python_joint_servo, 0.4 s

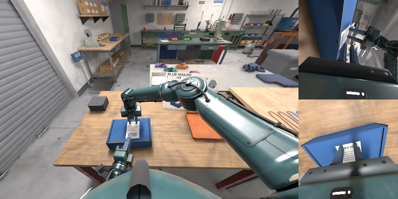R joints 88 -11 -121 51 -72 65 59, 513 68 93, 1 0 -100, -1 -100 0, 30. L joints -10 30 -53 121 -63 -49 -10, 377 81 113, 96 -18 -21, 21 0 98, 10. Torso joints 468. Base. Head -4 40. Camera 113 -6 606, 76 -5 -64, -7 -100 0
right.servo_j([1.532, -0.186, -2.114, 0.892, -1.251, 1.136, 1.030])
right.gripper.move(0.030)
left.servo_j([-0.167, 0.530, -0.922, 2.120, -1.106, -0.859, -0.172])
left.gripper.move(0.010)
torso.move(0.468)
base.move(0.000, 0.000, 0.000)
head.move(-0.069, 0.699)

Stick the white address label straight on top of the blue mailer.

right.servo_j([1.568, -0.172, -2.121, 0.956, -1.241, 1.131, 1.068])
left.servo_j([-0.210, 0.825, -0.778, 2.270, -0.879, -0.822, -0.112])
left.gripper.move(0.050)
base.move(0.000, 0.000, -0.001)
